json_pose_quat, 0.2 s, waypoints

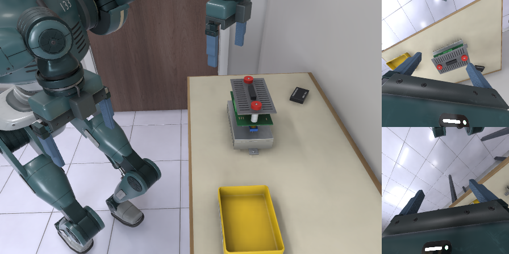R 391 -144 945, 0 0 -100, 0 100 0, 110. L 485 210 1002, 0 0 -100, 0 100 0, 110. Base. Camera 796 -346 1325, -45 60 -66, 81 59 -3
{"right": {"position": [0.391, -0.144, 0.945], "rotation": [0.000, 0.000, -1.000, -0.002], "gripper": 0.110}, "left": {"position": [0.485, 0.210, 1.002], "rotation": [0.001, 0.000, -1.000, 0.000], "gripper": 0.110}, "base": [0.000, 0.000, 0.000]}

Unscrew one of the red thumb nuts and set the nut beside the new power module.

{"right": {"position": [0.391, -0.144, 0.946]}, "left": {"position": [0.484, 0.210, 1.003], "rotation": [0.000, 0.000, -1.000, 0.000]}, "base": [0.048, -0.014, -0.047]}
